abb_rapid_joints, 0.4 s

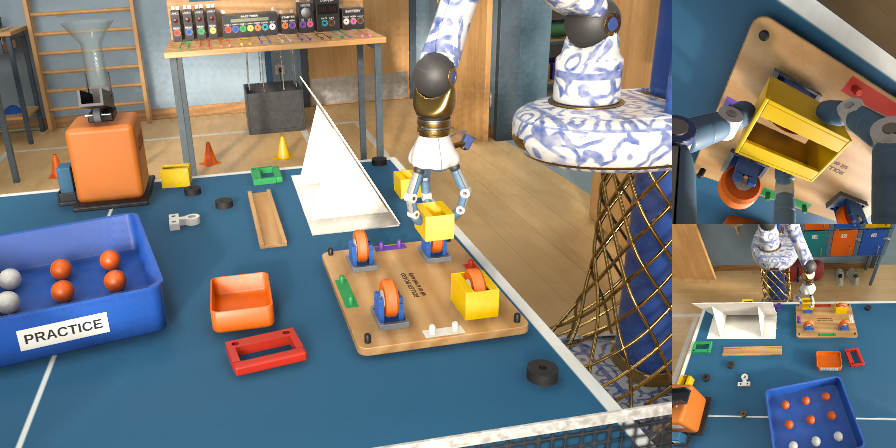R joints -20 48 14 97 -18 37 -46, 481 251 102, 1 0 -100, -1 100 0, 56, tips 0 -34 146, 31 20 146, -33 19 146. Torso joints 591. Base. Camera 828 1406 566, -13 -92 -37, -99 16 -5
MoveAbsJ [-20.4,47.9,14.3,97.4,-18.2,36.8,-45.7], vmax, fine, tool0;
g_MoveTo 56.3;
Set_thumb [0.0,-33.7,146.0];
Set_index [31.2,19.6,146.2];
Set_middle [-32.5,19.5,146.4];
Set_torso [591.1];
Set_base [0.0,0.0,0.0];

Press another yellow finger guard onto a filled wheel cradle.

MoveAbsJ [-21.3,52.1,13.0,96.5,-19.3,33.3,-44.8], vmax, fine, tool0;
g_MoveTo 41.7;
Set_thumb [0.0,-16.9,140.1];
Set_index [4.4,7.8,135.2];
Set_middle [-4.7,7.2,135.5];
Set_base [0.0,0.1,0.0];
